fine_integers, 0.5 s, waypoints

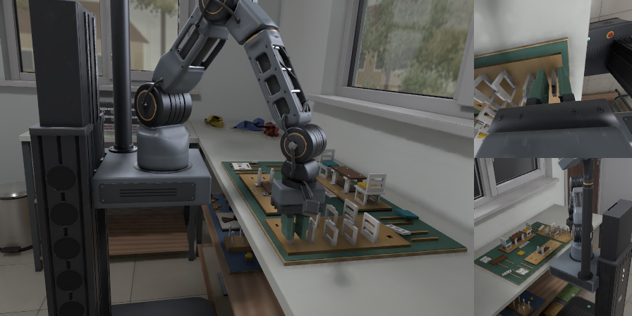R 323 -318 53, 0 0 -100, -100 0 0, 19. Base. Camera 49 -905 372, 23 94 -26, 97 -22 6
32263,-31758,5341,22207,-22217,16,1908,0,0,0

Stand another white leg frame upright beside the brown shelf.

32260,-31745,5114,22209,-22213,49,8,14,0,0
